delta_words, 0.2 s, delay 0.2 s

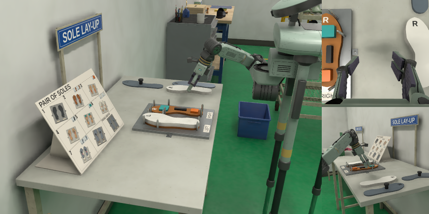R 168 614 1680, -40 91 11, 25 -1 97, 81. Base. Camera 712, 1 40 92, 100 -1 0

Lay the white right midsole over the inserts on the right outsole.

R right 30 down 12 away 97 tipnear 1 cw 2 tipright 1 B500500500
